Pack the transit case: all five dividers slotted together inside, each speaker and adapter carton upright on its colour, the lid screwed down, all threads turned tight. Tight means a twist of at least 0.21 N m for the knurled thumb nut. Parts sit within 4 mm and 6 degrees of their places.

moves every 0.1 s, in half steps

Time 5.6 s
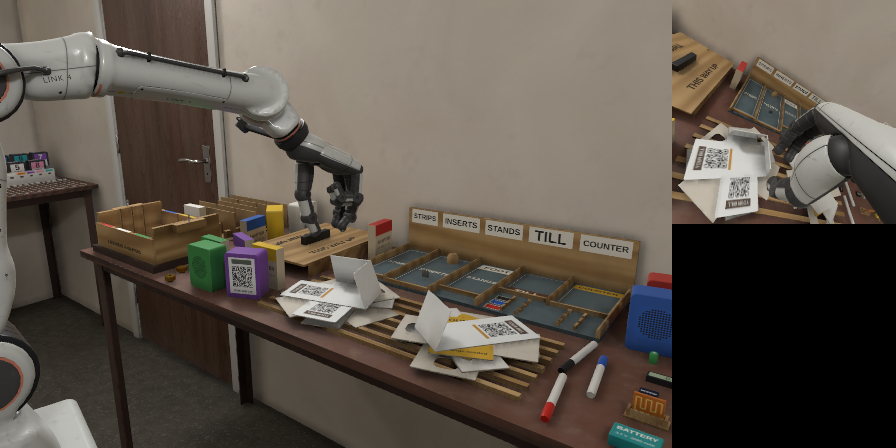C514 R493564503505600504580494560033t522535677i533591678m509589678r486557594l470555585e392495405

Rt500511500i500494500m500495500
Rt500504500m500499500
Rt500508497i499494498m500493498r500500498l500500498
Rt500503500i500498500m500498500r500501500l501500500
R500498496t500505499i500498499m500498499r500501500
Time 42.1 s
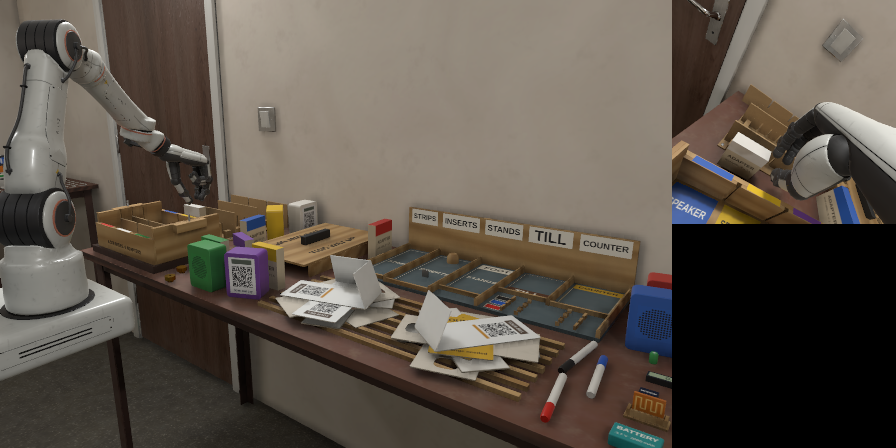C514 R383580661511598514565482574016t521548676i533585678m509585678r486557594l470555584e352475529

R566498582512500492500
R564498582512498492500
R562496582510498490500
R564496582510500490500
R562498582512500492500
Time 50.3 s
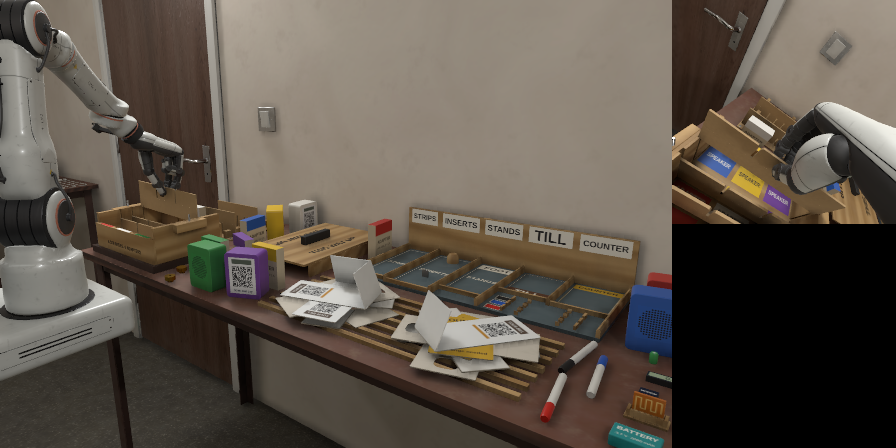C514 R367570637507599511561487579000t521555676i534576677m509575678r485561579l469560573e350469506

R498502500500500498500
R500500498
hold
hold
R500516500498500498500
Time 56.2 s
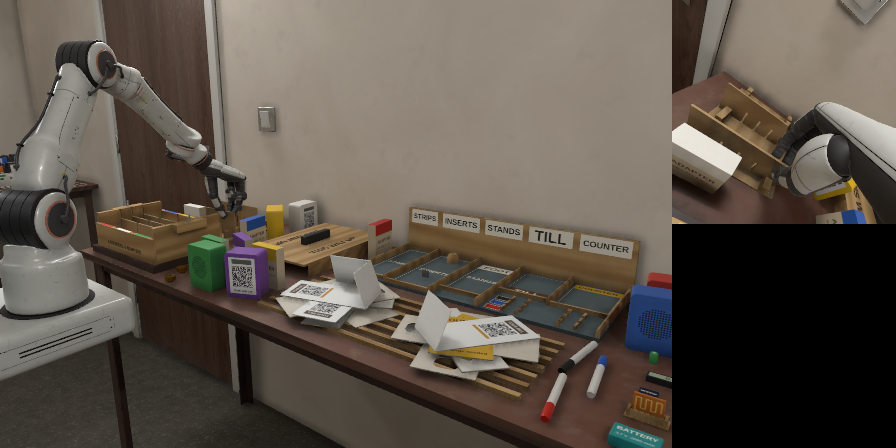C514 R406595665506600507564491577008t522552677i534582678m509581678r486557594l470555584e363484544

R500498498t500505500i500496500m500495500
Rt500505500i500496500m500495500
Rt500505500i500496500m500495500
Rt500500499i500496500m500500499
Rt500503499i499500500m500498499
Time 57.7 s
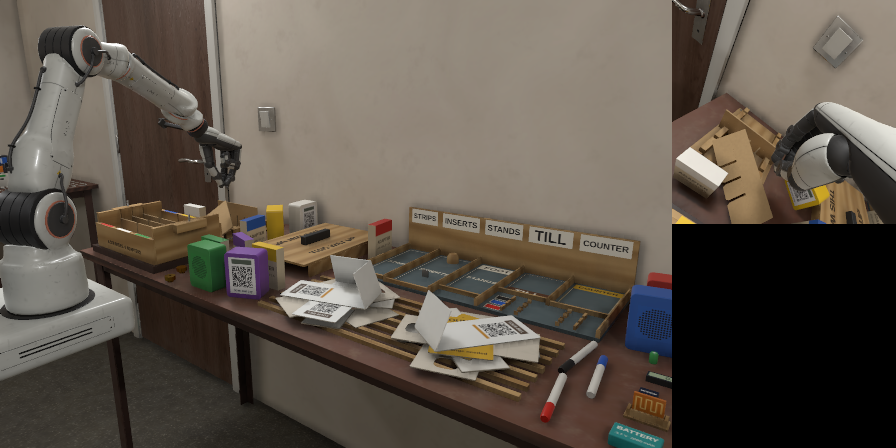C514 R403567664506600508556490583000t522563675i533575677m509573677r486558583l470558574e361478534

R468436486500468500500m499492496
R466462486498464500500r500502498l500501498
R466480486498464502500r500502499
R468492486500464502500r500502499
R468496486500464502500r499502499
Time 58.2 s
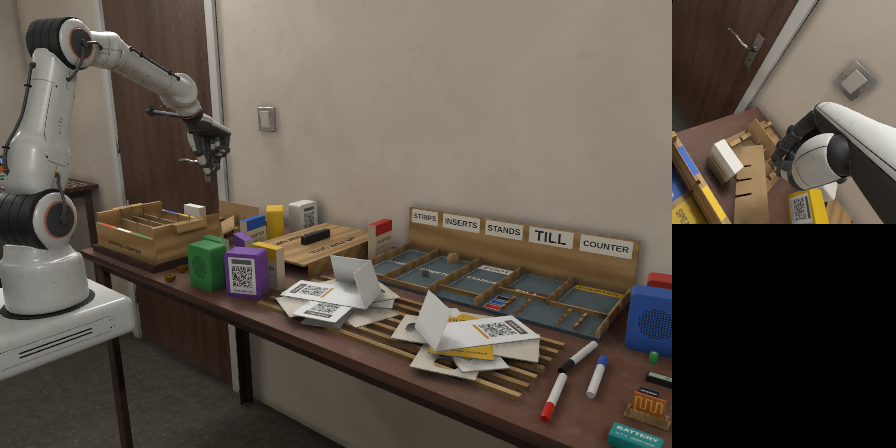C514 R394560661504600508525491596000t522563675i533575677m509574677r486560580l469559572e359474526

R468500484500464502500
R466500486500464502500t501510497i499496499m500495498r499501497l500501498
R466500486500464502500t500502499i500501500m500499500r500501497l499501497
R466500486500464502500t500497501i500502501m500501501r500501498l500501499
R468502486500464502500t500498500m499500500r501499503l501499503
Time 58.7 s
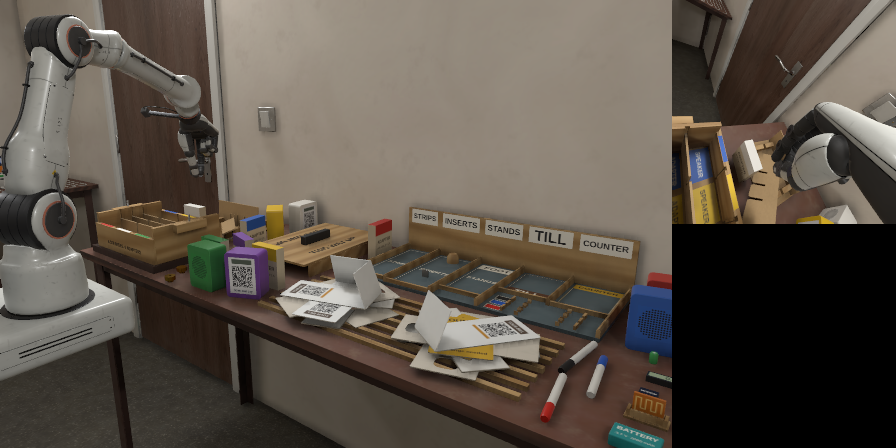C514 R384560658501600509491491599000t522560676i533577678m509575678r486562577l468560570e360474524

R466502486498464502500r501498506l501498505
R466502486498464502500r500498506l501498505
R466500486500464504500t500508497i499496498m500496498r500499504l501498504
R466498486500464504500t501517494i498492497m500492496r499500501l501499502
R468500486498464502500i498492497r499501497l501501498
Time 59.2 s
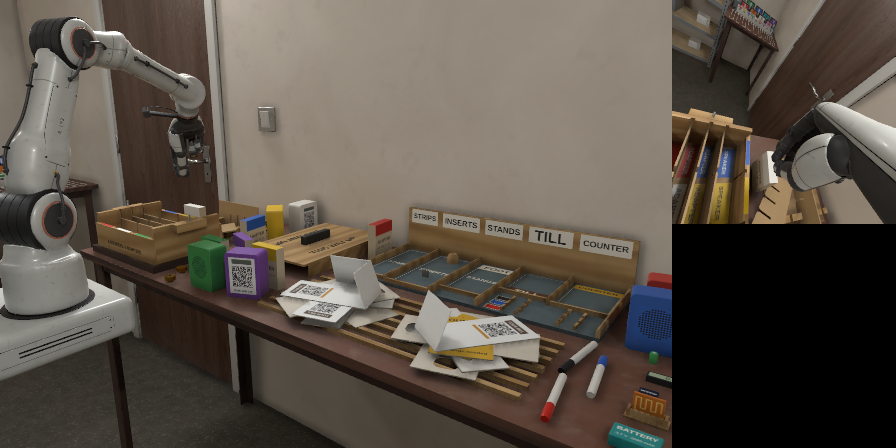C514 R374560655498600508458492591000t522563675i533576677m509573677r486559584l469557576e361474526

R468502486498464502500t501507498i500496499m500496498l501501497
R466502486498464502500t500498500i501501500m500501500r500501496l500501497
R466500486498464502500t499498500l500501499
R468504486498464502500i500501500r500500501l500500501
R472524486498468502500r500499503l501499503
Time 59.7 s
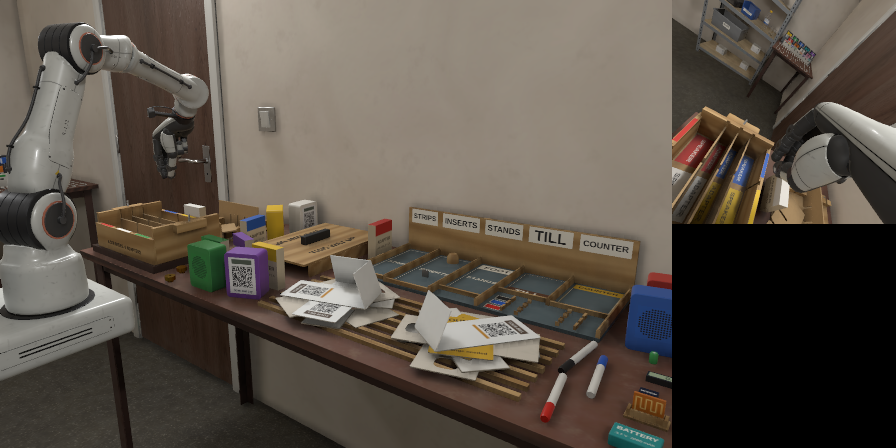C514 R365561652496600507430492571000t522561675i534577677m509574677r486560581l469559574e362477531

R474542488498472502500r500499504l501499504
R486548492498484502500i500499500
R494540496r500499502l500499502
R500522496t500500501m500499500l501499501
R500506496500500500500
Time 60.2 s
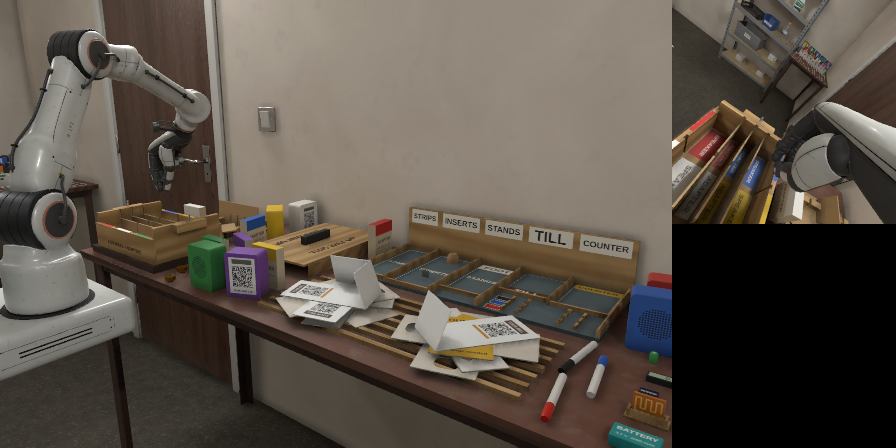C514 R362570651494600505424492564000t522560675i534577678m509574677r486559585l469557577e364479536

hold
hold
R506498496500508500500i499500500m501500500
R512498496500516498500t499487502i501512502m501512502r500500502l501500502
R516496498500524498500t499467503i502525502m500527502r500498504l500500504
R520496498500532498500t499451501i501544500m500541501r500497505l500500504
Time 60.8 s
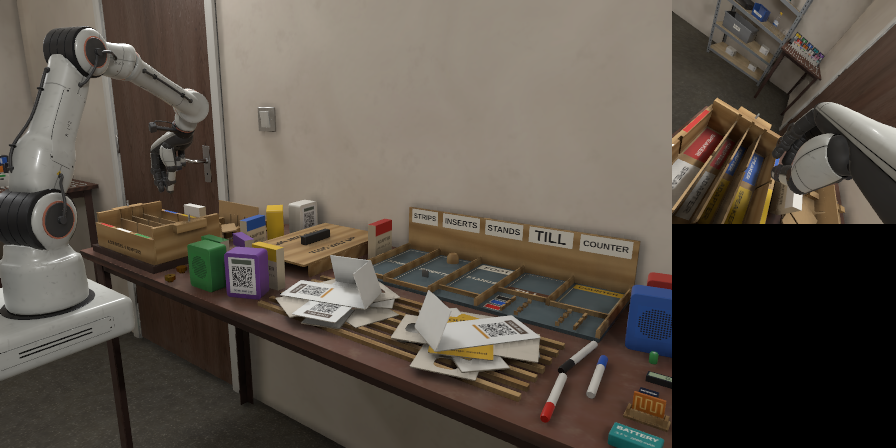C514 R364570651496600505431493572021t521546678i535590679m509588679r486558588l470556580e363478533

R524498498502536496500t500461499i499534499m499531500r500498504l500500504
R524496498502538496500t500477498i498522498m500524498r500500503
R522496498500538496500t500493499i499507499r500501502
R524498498502538496500t500498499r500501502l501499501
R524498498502536496500m500502500
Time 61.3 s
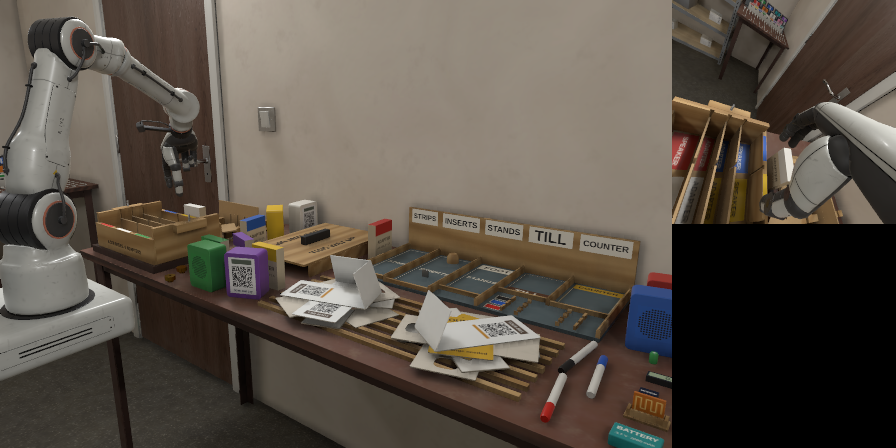C514 R371570652500600506461494592097t521507677i534626678m509626678r486557593l470556584e360474526

R524496498500536494500
R524496498500536494500
R522498498502536496500
R524498498502538496500
R524498498500538494500
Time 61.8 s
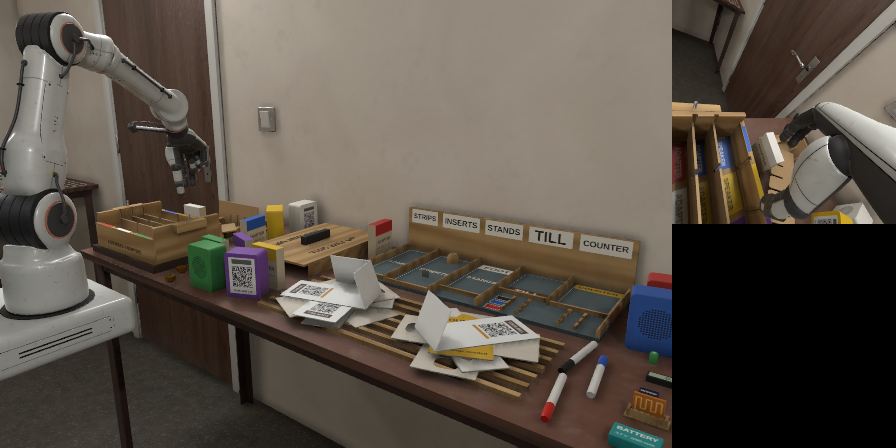C514 R378571652505600505496495600098t521507676i534626678m509626678r486557594l470556584e357472521

R522496500500536494500
R524496500500536494500
R526498500500538494500
R524498500500538496500
R524498500500538496500
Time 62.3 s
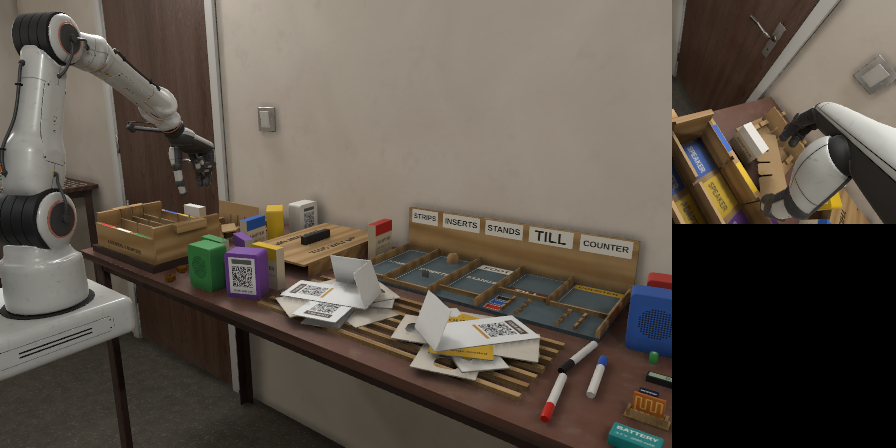C514 R384571653509600502530495595098t521507676i534626678m509626678r486557594l470556584e356473522

R526496500500538494500
R526496502500538494500
R526498502500538494500
R526498500500538494500
R526498500498538494500
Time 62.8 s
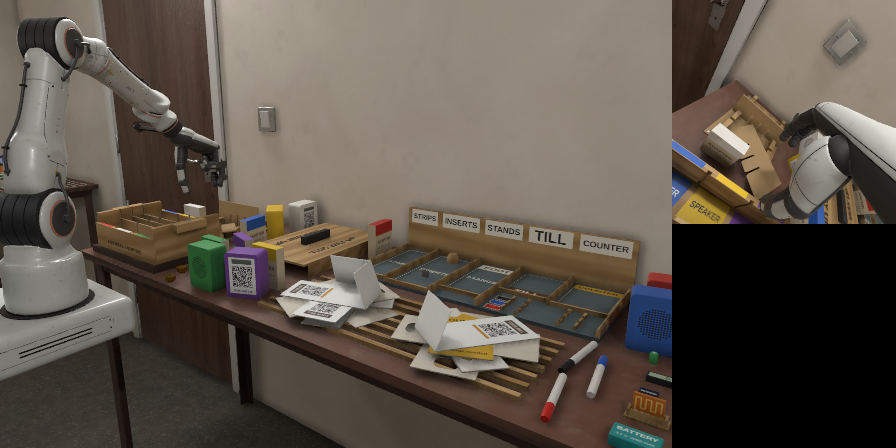C514 R391570653512599499562493578098t521507676i534626678m509626678r486557594l470556584e355474527

R526496500498536494500
R526500500498538496500
R526500500500538496500
R526504500500538494500
R526516500500538494500
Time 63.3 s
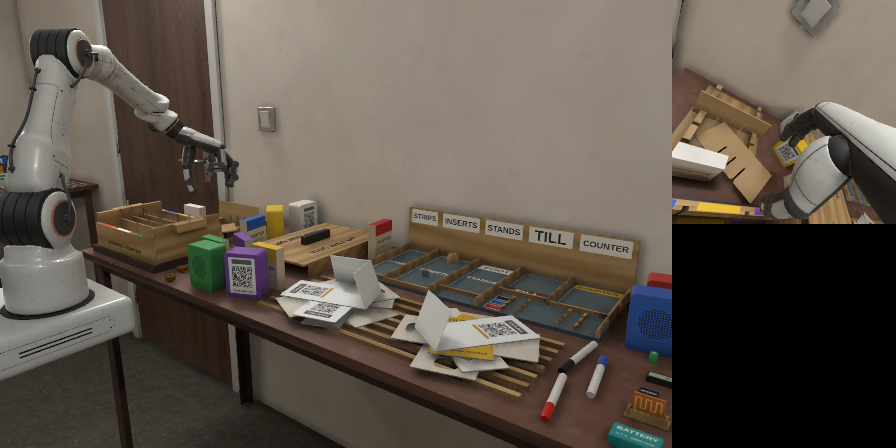C514 R398571654514599494585491551098t521507676i534626678m509626678r486557594l470556584e354479537

R524534500498536496500
R522562500498532496500
R520590500498528496500
R512600500500518498500
R506594498500508498500
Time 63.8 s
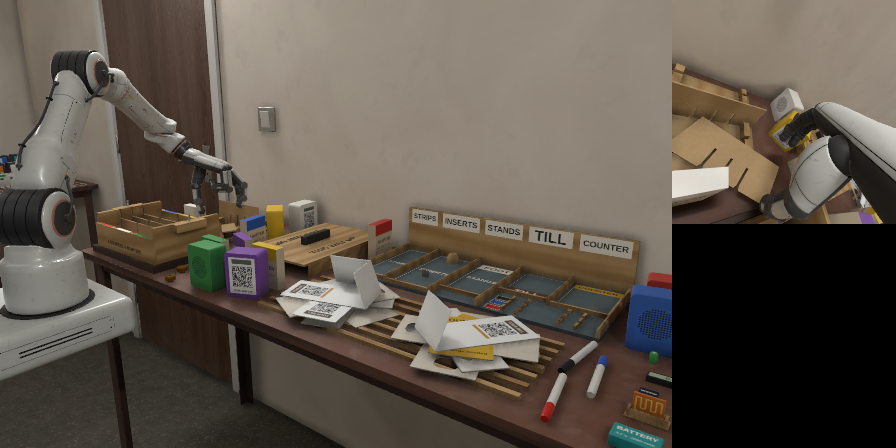C514 R403590654514598489596489526098t521507676i534626678m509626678r486557594l470556584e356489552

R502574496
R502548496
R500522498502500500500
R500506498
hold
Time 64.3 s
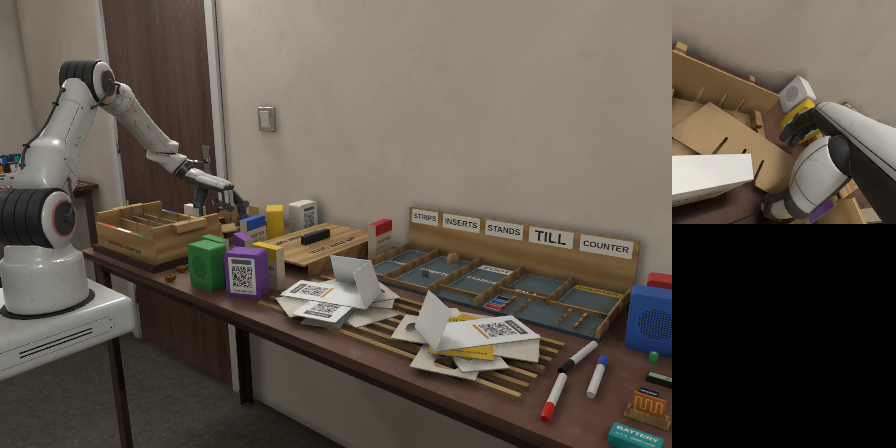C514 R404602654514598489596489525098t521507676i534626678m509626678r486557594l470556584e356493556

hold
hold
R502508496
R502518494
R504524494502498500500
R504520494502498498500
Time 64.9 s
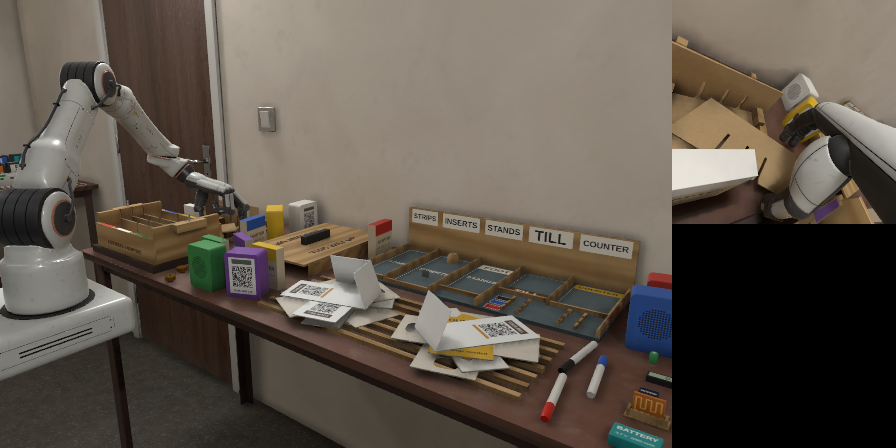C514 R404606654515598490596488525098t521507676i534626678m509626678r486557594l470556584e356494557

R502510494
R498502496
hold
R500500498t499498500
Rt499503500i500497500m500497500
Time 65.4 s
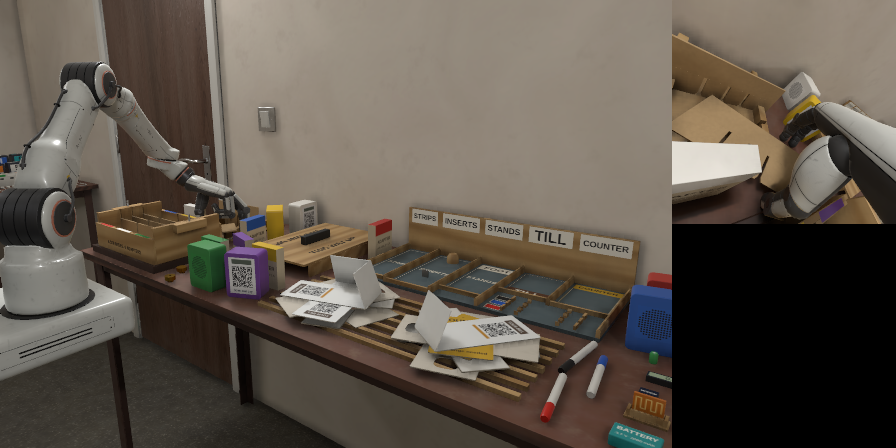C514 R404607654515598490596488526096t522509676i534626678m509626678r486557594l470556584e356494557

R500498498t499505500i500495500m500495500
Rt500505500i500495500m500495500
Rt500505500i500495500m500495500
Rt500504500i500495500m500495500
Rt500504500i500495500m500495500
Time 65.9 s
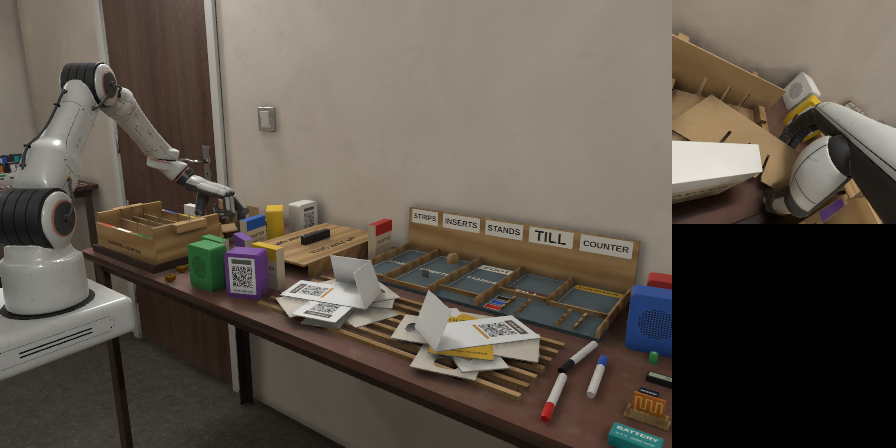C514 R404607654515598490596488526081t521515676i534617678m509618678r486557594l470556584e356494557

Rt500499500i500495500m500495500
Rt500502500i500499500m500499500
Rt500508500i500498500m500499500r500501498l500500498
Rt501514499i500497500m500497499r500500496l501500496
Rt501513499i499495500m500495499r500500496
R500496496t501513499i499493500m500493499r500500496l501501496
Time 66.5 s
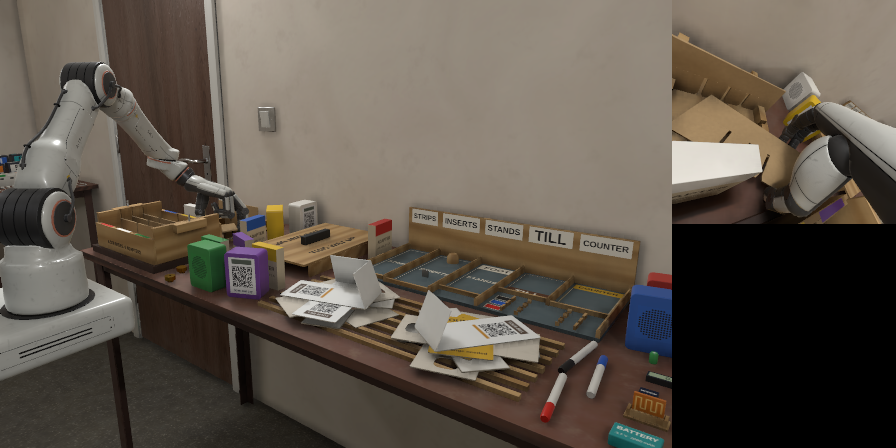C514 R404607654515598490596488526078t521518676i534617678m509617678r486557590l470556581e356494557

Ri499492499m500492499r500500496l501501496
Rr500500496
Rr499501496l500501497
Ri500493500r499501496l500501497
hold
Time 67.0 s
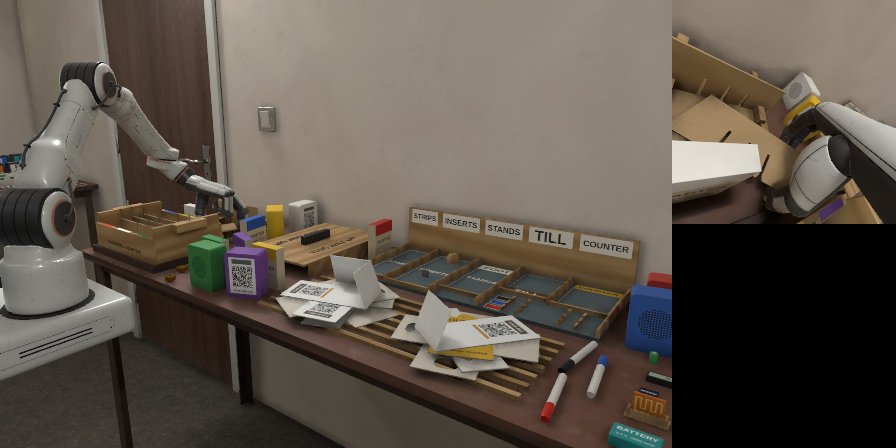C514 R404607653515598490596488526077t521518676i533616678m509616678r486557584l470558575e356494557

Rt500513499r500501497l500501497
hold
hold
R500494498r499502499l500501499
R500490498
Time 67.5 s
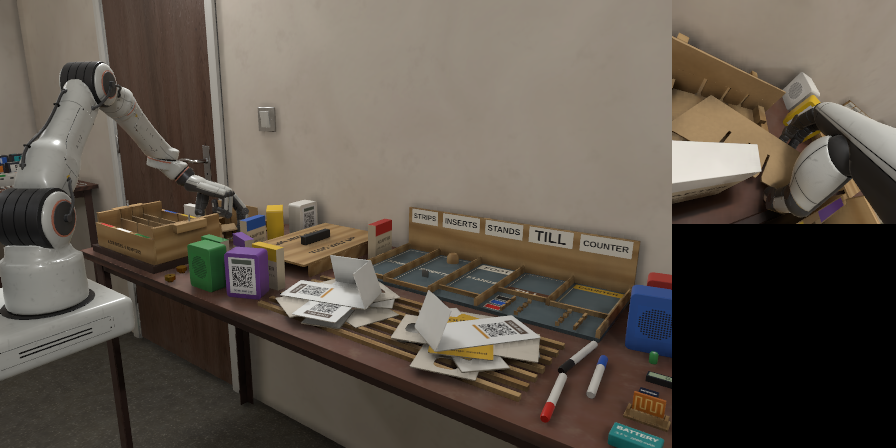C514 R404607653515598490596488526077t521518676i534616678m509616678r486559581l469559572e356494557

R500486498
R502480498r500502499
R502466498
R500450498
R500426496
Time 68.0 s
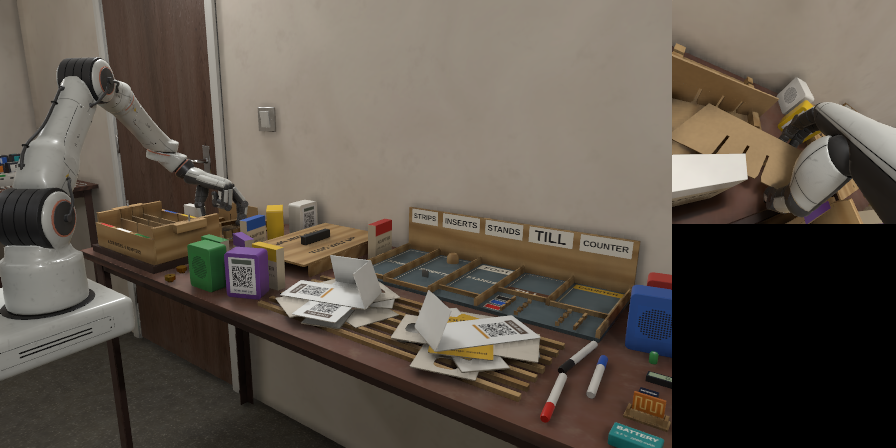C514 R405599654515598490596488526075t520518676i534616678m509613677r486561579l469559572e356491555

R500406496t502512500m500498500
R500394496
R494396496500502500500
R470416486502512502500
R444442472504524504500
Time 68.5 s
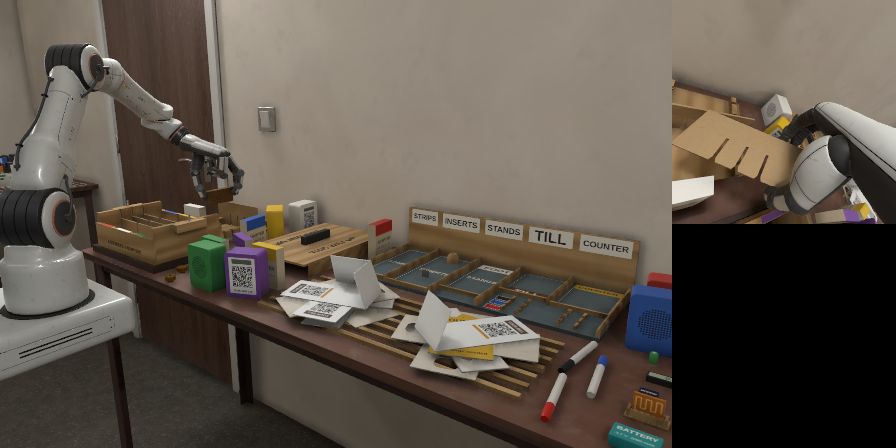C514 R402574652514599491597488522074t521519677i534617678m509612678r486561579l469559572e354485546

R426470464504532504500t502511499i499491500
R420490462504536504500
R416502460504536504500
R414502458504536504500
R414500458504538504500
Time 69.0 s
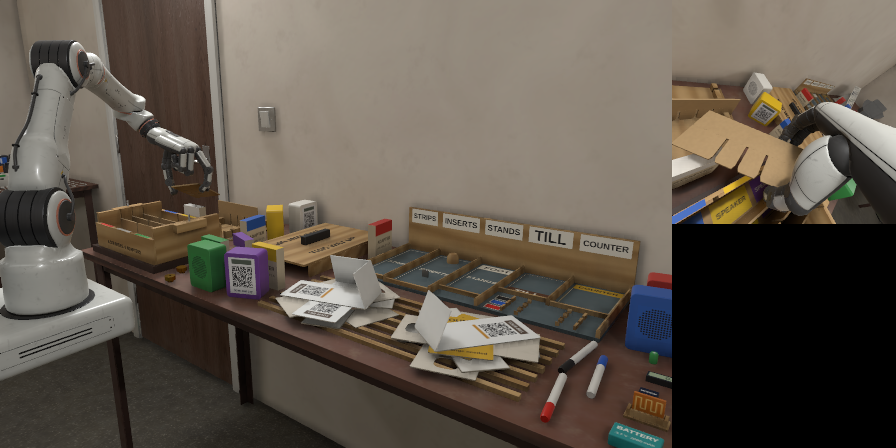C514 R380570643509599494599491490074t521520677i534617678m509612678r486561579l469559572e347483544

R416500460504538506500
R418502460504536506500
R416502460502536506500
R414502458502536506500
R416504460504536506500
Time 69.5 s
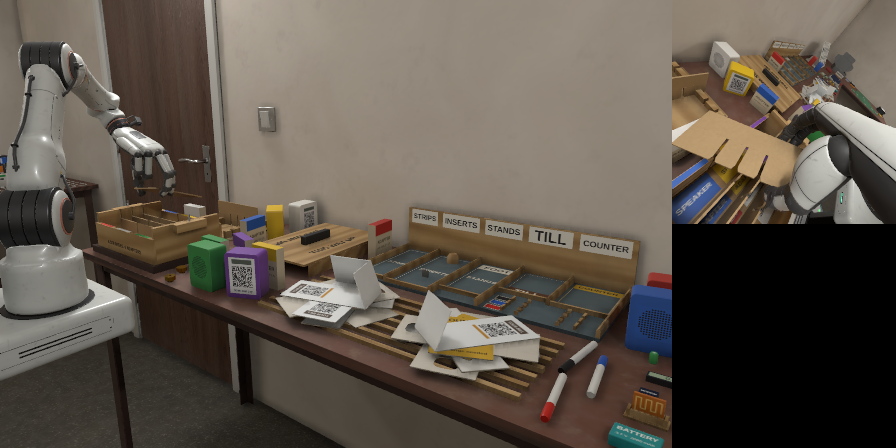C514 R356570632503600497590496456074t521520677i534617678m509612678r486561579l469559572e341484545

R418510458504536506500
R424524462504534506500
R452554476502522504500
R478580488500510502500
R496574494
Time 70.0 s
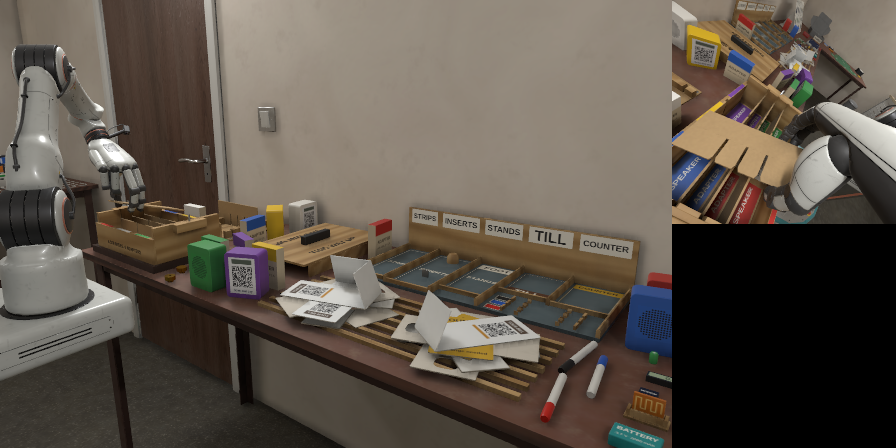C514 R340581625501600501577500436074t521520677i534617678m509612678r486561579l469559572e337486546

R500552496
R502524498
Rt504510499i499491499
hold
hold
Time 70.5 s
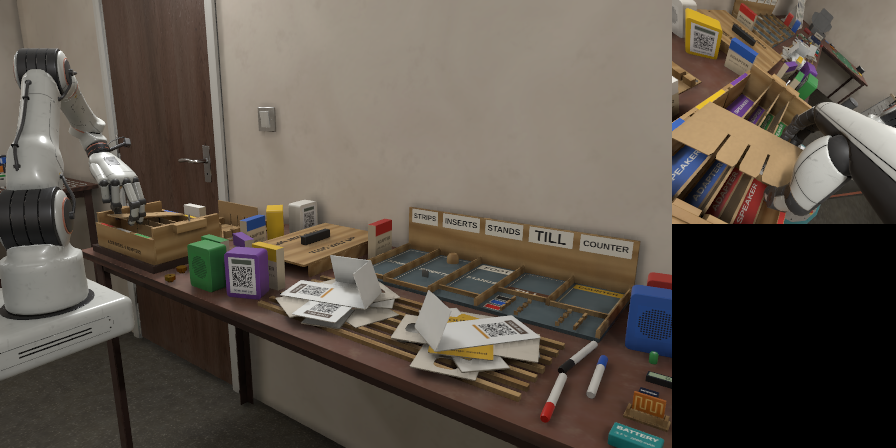C514 R340588625500600500577500436073t521520677i533616678m509612678r486561579l469559572e336487548

R502500496504502500500
R498504494508502498500
R496508492510502494500
R496510494510502494500
R496514494510502494500
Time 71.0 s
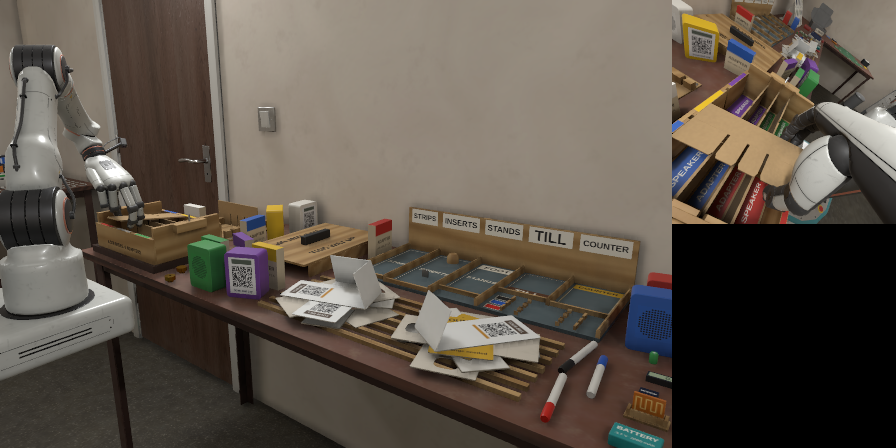C514 R339590624504600508576503435073t523520677i534616678m509612678r486561579l469559572e336485545

R496518494512504494500t501510499m500498499
R498518494510502496500
R500516496506502498500
hold
hold
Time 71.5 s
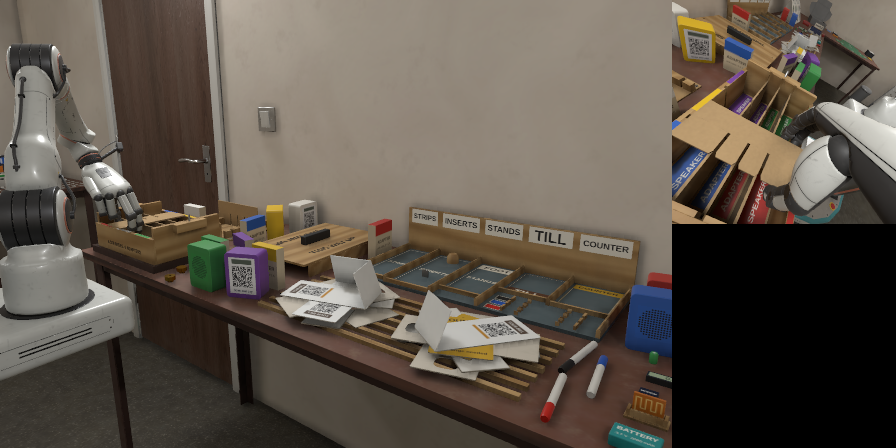C514 R339594624507599514575504434072t522520676i534616678m509611677r486561579l469559572e335485544

hold
Rt500505500i500496500
Rt500499500i500499500m500500501
Ri500501500m500501500
Rt500499500i500502500m500502500
Rt500499500i500502500m500503500
Rt500498500i500503500m500503500
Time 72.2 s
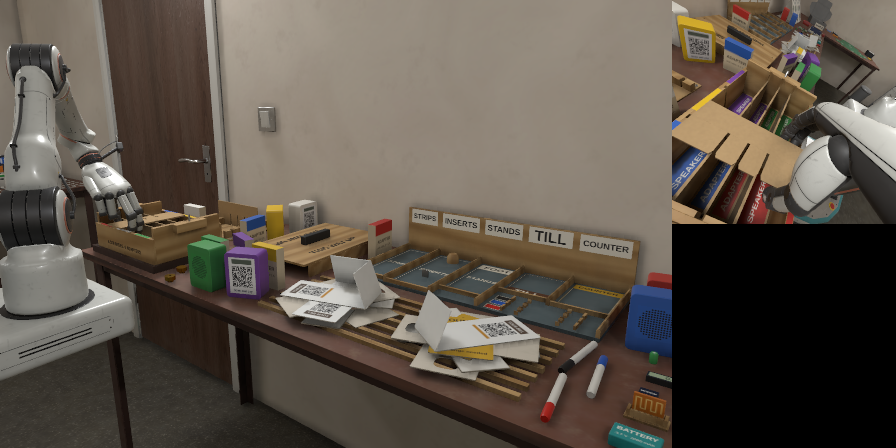C514 R339594624507599514575504434077t522517677i534618678m509613677r486561579l469559572e335485544

Rt500492500i500508500m500510500r500497504l501498505
R500494498t500492500m500510500r500496505l500498504
R500480496i500503500r500498508l501497508
R500466494r500499505l500499505
R498460492t499499500l501500504
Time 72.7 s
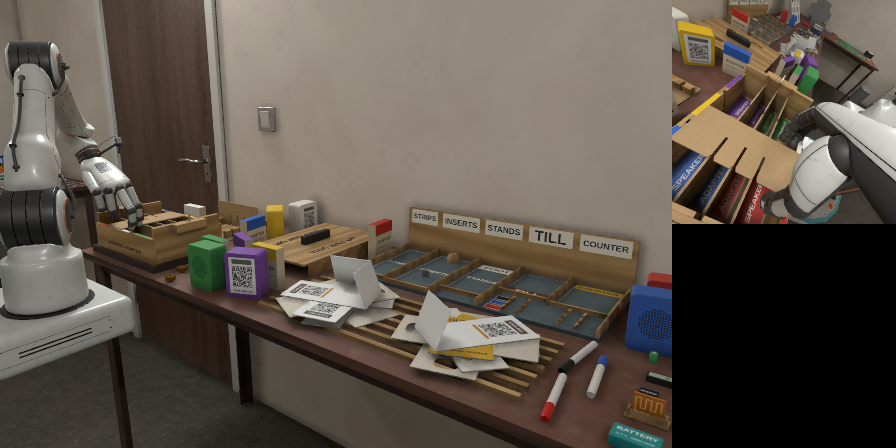C514 R339589623506599514575504434094t522509677i534625678m509624677r486557588l469556580e335484543

R498464492r500500503l501500502
R498478496r500500503l501500502
R500492498r500500503l500500502
R502500498500500498500r500500503l500500502
Rr500500503
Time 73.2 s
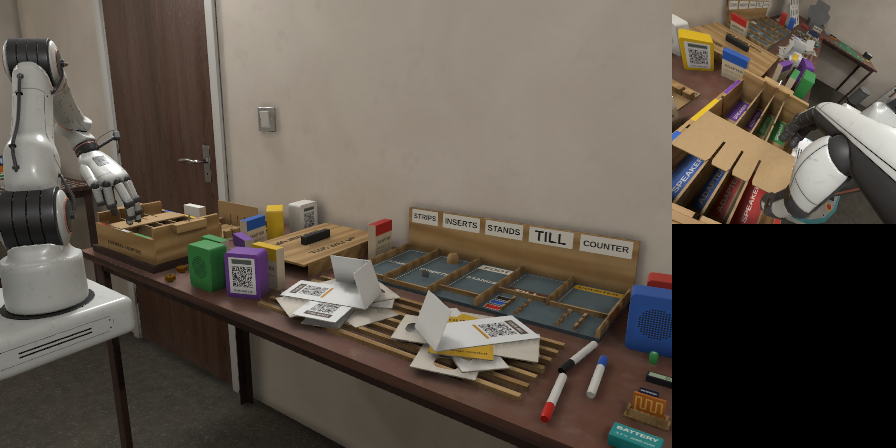C514 R338585623507599514575504434094t521509677i534625678m509624677r486557593l469556584e336482541

Rl501499501
R500496498t500503500i500497500m500497501l501499501
R502478498500498500500t500509500i500491500m500492501
R502460498500494500500t500512500i500488500m500488500
R508458500500484500500t500511500i500488500m500488500
R512470504500472500500t500510500i500488500m500488500
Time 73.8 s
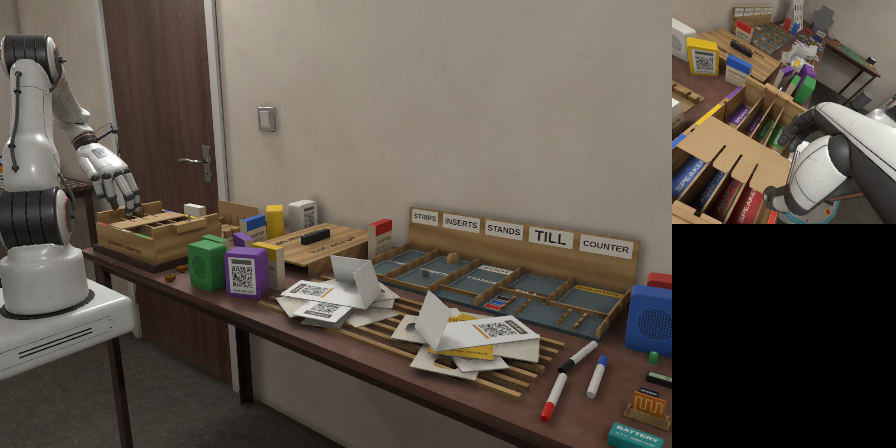C514 R339579623506599514579504439070t521520677i534612678m509612678r486557594l470555585e337480538

R516486504498466500500t500509500i500488500m500488500
R516494504498464498500t500509500i500488500m500488500
R516498506498464498500t500509500i500488500m500488500
R514498506498462498500t500510500i500489500m500490500
R516498504500464498500t500510500i500495500
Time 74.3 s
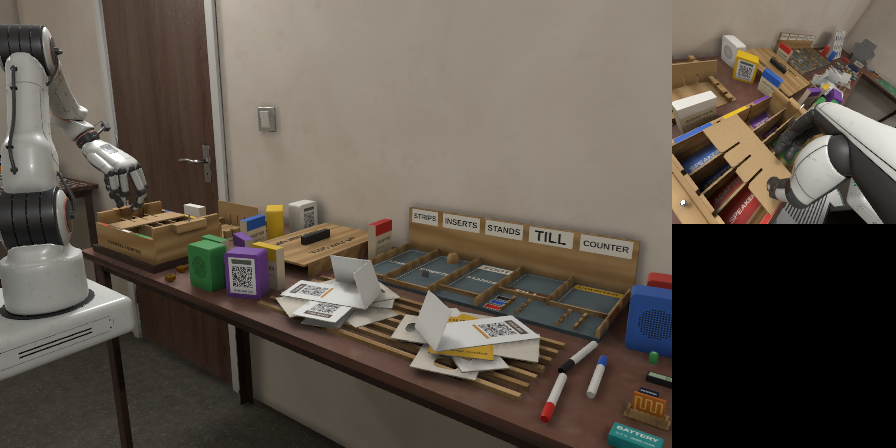C514 R343577625502599513595502469036t521535677i534592678m509592678r486557594l470555585e339476530

R516498504500464500500t500500499m500499500
R516498504500464500500t500504499i499496499m500496499r500500498l500500498
R516498504500464498500t500504500i500498500m500499500r500500499l500501500
R516498504500464498500t500503501r500500501l500500501
R516498506498464500500t500503500r500500501l500500501
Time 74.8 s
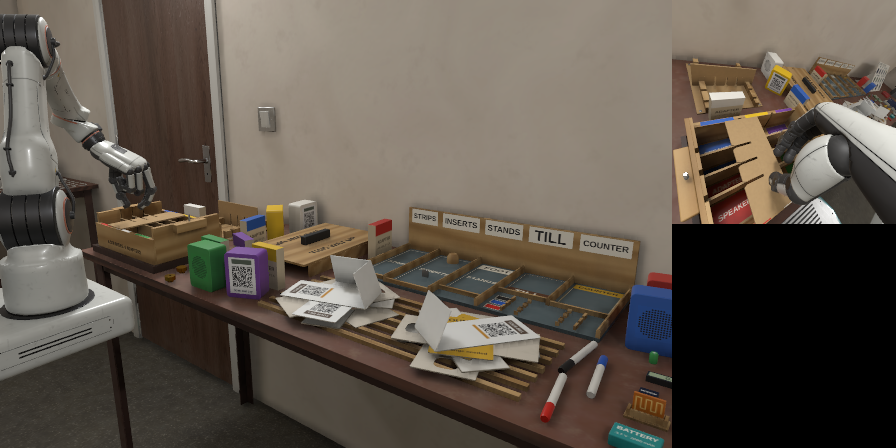C514 R347577627498599512600502503026t522542677i534589678m509589678r486557593l470556585e343473522

R516498506498464500500t500503499i500498499m500498499r500500499l500500499
R516498506500464498500t500502500i499500500m500501500r499500500l501500500
R516496504500464498500i500501500m500501500r500500501
R516496504500464500500r500500501
R514498506500466500500
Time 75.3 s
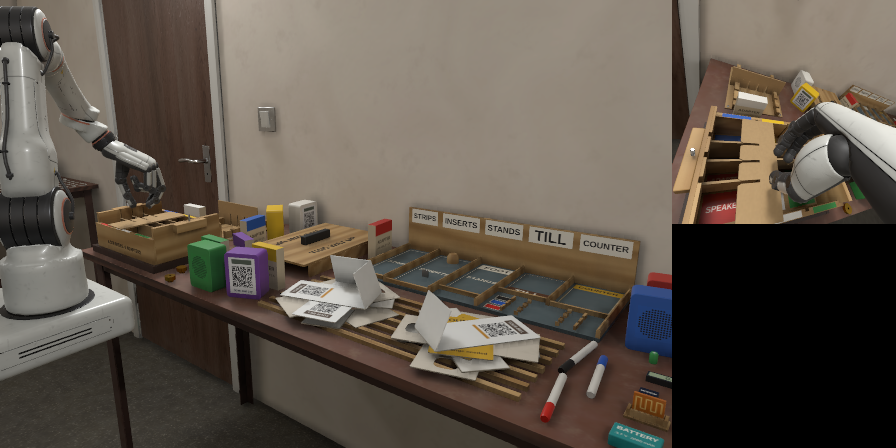C514 R351577629495600508592502538024t522544677i534589678m509589678r486557594l470555585e346470514

R516498506500466500500
R516498506500464498500
R516496504500464498500
R516498506500464500500
R516498506500464500500
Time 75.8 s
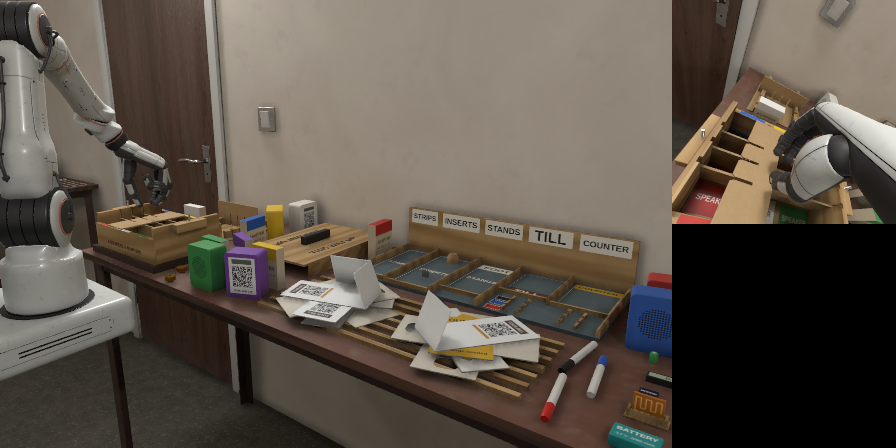C514 R354577631493600504574502568024t522544677i534589678m509589678r486557594l470555585e349469508

R514498506500464500500
R514496506502466498500
R516498504502466498500
R516498502502464500500
R516498504502464500500
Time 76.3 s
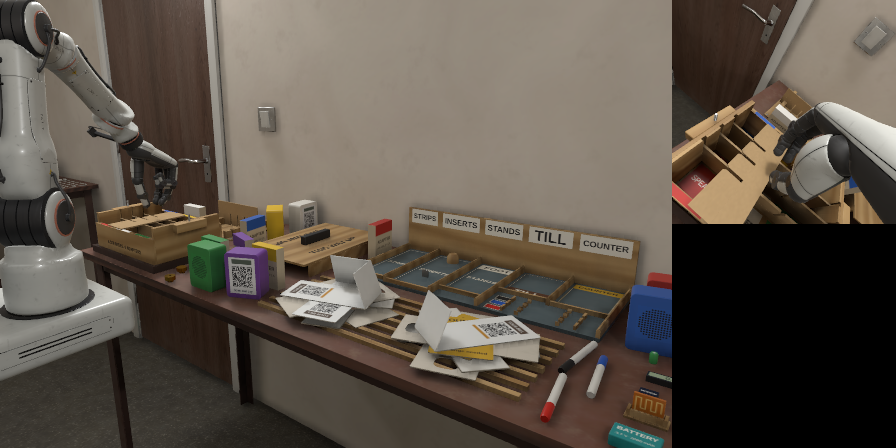C514 R358578633494600502546501589024t522544677i534589678m509589678r486557594l470555585e351469506

R516496506502464498500
R514498506502466498500
R514498504502468500500
R514498504502468500500
R514498504502468500500
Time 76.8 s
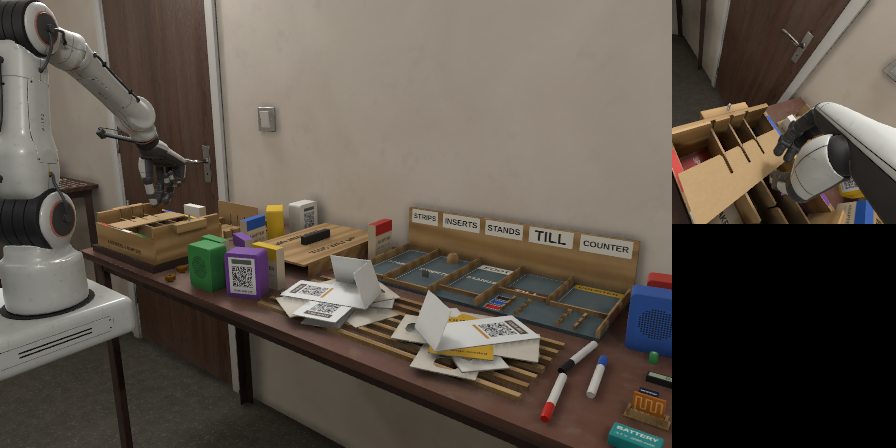C514 R362577635495600501515500599024t522544677i534589678m509589678r486557594l470555585e352469508

R514498504500468500500
R514498504500466498500
R514498506502464498500
R514498506502462500500
R514500504502462500500
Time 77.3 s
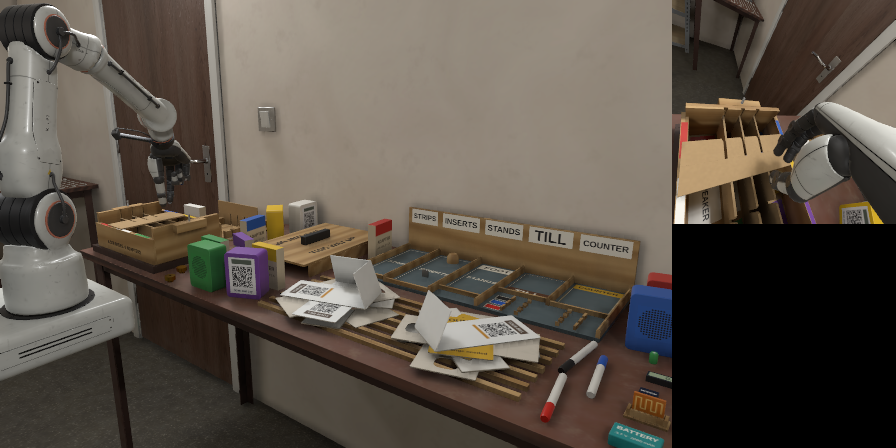C514 R365577637497600500482500598024t522544677i534589678m509589678r486557594l470555585e355470514

R514498504502464498500
R514498504500464498500
R514498504500462500500
R516500504500462500500
R516500504500464498500
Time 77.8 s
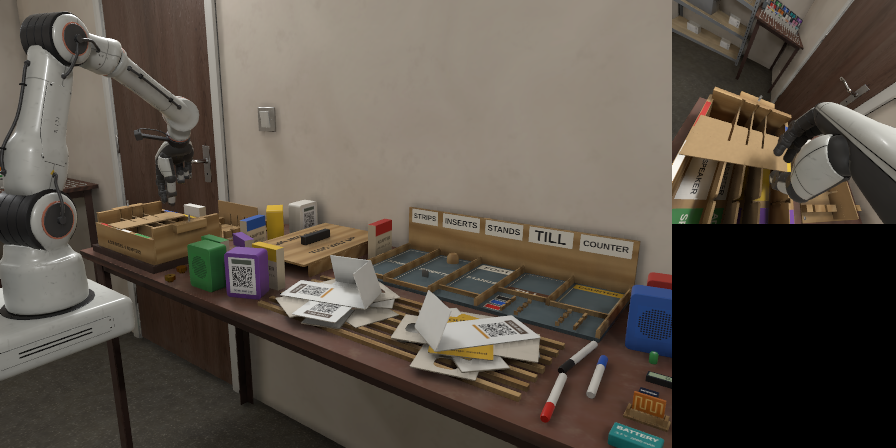C514 R369577639498600500449499586024t522544677i534589678m509589678r486557594l470555585e360473523

R514500504500464498500
R512498504500466498500
R512498504500472500500
R510498502500478500500
R506498500500486500500
